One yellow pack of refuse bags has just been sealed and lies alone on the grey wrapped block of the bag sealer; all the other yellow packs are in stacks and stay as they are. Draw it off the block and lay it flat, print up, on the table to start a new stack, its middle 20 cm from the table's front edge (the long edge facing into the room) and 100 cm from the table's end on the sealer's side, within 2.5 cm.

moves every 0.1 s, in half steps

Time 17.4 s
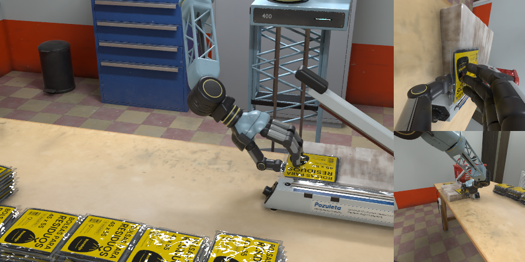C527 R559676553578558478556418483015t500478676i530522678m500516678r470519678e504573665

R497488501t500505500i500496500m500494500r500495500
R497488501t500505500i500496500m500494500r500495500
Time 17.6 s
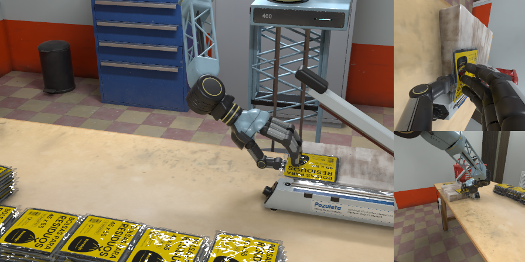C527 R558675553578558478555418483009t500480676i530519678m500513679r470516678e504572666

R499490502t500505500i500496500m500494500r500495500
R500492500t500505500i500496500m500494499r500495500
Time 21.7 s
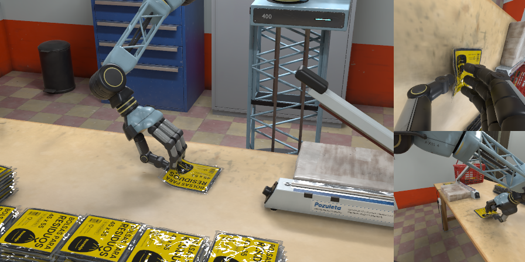C527 R478685571558579480575439475025t500474676i530520678m500523678r470518678e492582676

R450480516510500529500t500493500i500510500
R451476518512500530500
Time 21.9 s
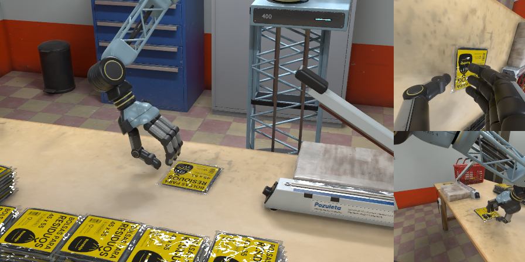C527 R474684572552583482579445474037t500469676i530527678m500528678r470527678e493577675

R456460516510500529500
R465444512510500529500
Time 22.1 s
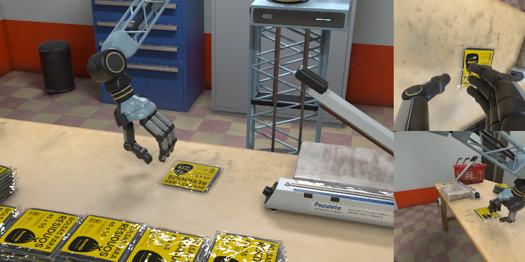C527 R468680575541590486585457471040t500467676i530530678m500531678r470530678e494570675

R476430508509500527500
R487426505510500525500
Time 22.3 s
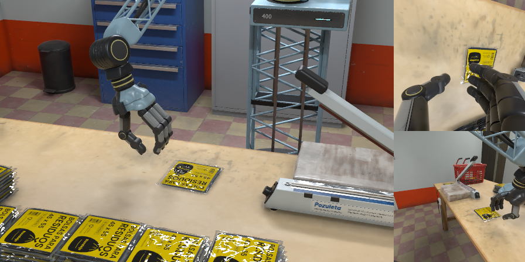C527 R465673576532594488589466470040t500467676i530530678m500531678r470530678e497561675

R494430504508500520500
R499438502507500517500
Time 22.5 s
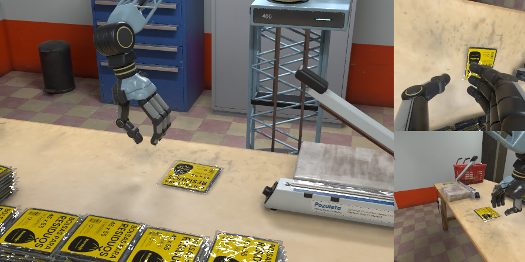C527 R464667576526596491591472469040t500467676i530530678m500531678r470531678e500553674

R500458500505500512500
R501476498504500506500
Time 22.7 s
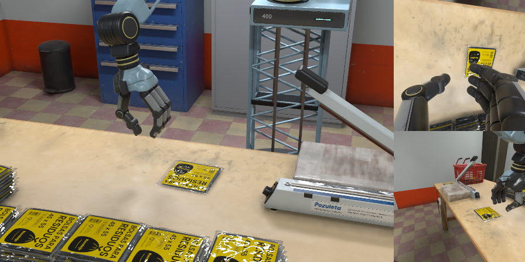C527 R464661576521597492592478469040t500467676i530530678m500531678r470531678e503549674

hold
R500498500
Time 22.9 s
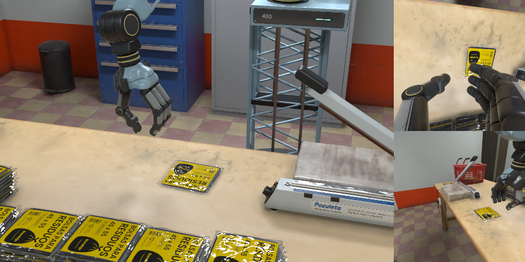C527 R464659576520598493593479468040t500467676i530530678m500531678r470531678e504548674

hold
hold
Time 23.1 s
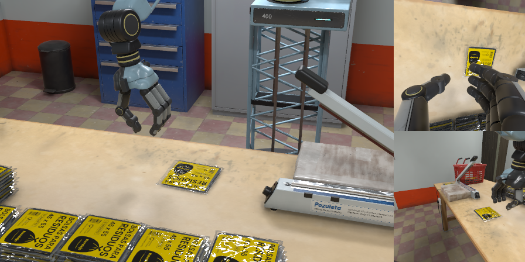C527 R464659576520598493593479468040t500467676i530530678m500531678r470531678e504548674

hold
hold
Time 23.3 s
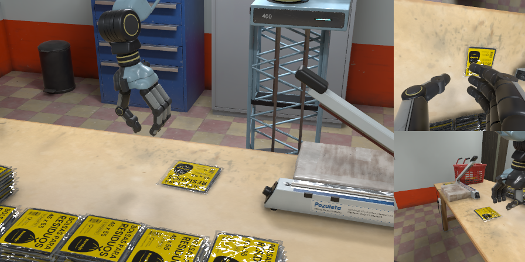C527 R464659576520598493593479468040t500467676i530530678m500531678r470531678e504548674

hold
hold
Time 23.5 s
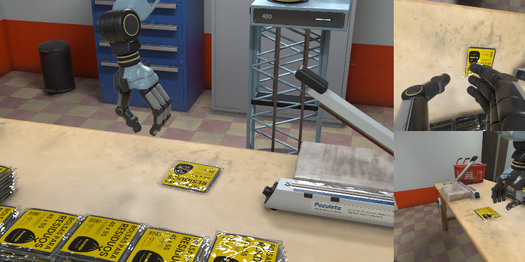C527 R464659576520598493593479468040t500467676i530530678m500531678r470531678e504548674

hold
hold
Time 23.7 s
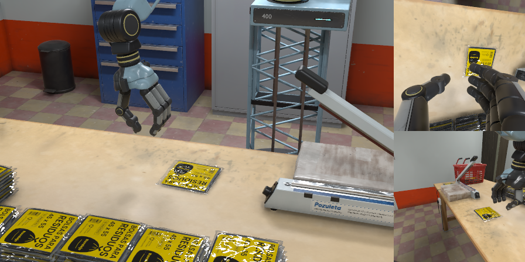C527 R464659576520598493593479468040t500467676i530530678m500531678r470531678e504548674

done
